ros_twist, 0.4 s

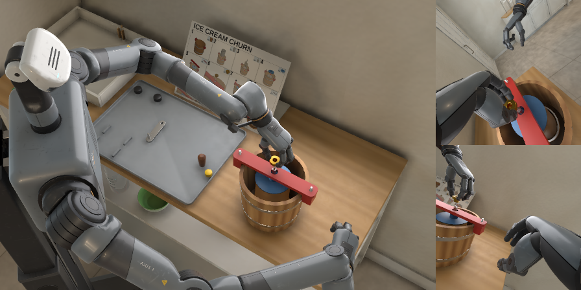R 694 -235 243, 5 49 -87, 68 62 38, 39, tips 17 19 124, 26 75 125, 6 75 124, -13 40 67. L 615 43 274, 0 0 -100, -67 74 0, 22, tips 17 -28 123, 25 -65 125, 6 -67 124, -14 -43 56. Base. Camera 260 -834 1572, 13 59 -79, 97 -23 -2

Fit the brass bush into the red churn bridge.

right_twist: {linear: {x: 0.000, y: 0.000, z: 0.000}, angular: {x: 0.00, y: 0.00, z: 0.00}}
right_gripper: {position: 0.039}
right_thumb: {thumb_x: 0.000, thumb_y: 0.000, thumb_z: 0.000}
right_index: {index_x: 0.000, index_y: 0.000, index_z: 0.000}
right_middle: {middle_x: 0.000, middle_y: 0.000, middle_z: 0.000}
right_ring: {ring_x: 0.000, ring_y: 0.000, ring_z: 0.000}
left_twist: {linear: {x: 0.018, y: -0.015, z: -0.003}, angular: {x: 0.00, y: 0.00, z: 0.00}}
left_gripper: {position: 0.008}
left_thumb: {thumb_x: 0.000, thumb_y: 0.000, thumb_z: 0.000}
left_index: {index_x: 0.000, index_y: 0.000, index_z: 0.000}
left_middle: {middle_x: 0.000, middle_y: 0.000, middle_z: 0.000}
left_ring: {ring_x: 0.000, ring_y: 0.000, ring_z: 0.000}
cmd_vel: {linear: {x: 0.000, y: 0.000}, angular: {z: 0.000}}
